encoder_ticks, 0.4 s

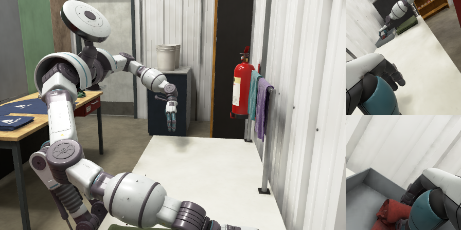R joints 60 55 -38 54 101 -19 -40, 878 -693 845, 46 -1 -89, 89 1 46, 21, tips 21 38 153, 30 79 155, 6 80 155. L joints 78 92 -81 122 127 -42 -73, 455 355 923, 4 -17 -98, -26 95 -17, 76, tips 21 -10 153, 30 -106 155, 6 -106 154. Torso joints 490. Base. Camera 739 -1475 1502, -14 96 -26, 99 15 0
2736,2678,1611,2659,3192,1833,1596,21,21,38,153,30,79,155,6,80,155,2932,3100,1127,3431,3489,1574,1218,76,21,-10,153,30,-106,155,6,-106,154,490,0,0,2048

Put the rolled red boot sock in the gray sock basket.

2734,2677,1622,2656,3212,1824,1573,34,22,29,153,29,86,154,6,86,154,2933,3101,1127,3432,3489,1574,1218,76,21,-10,153,30,-107,155,6,-106,154,489,0,0,2048
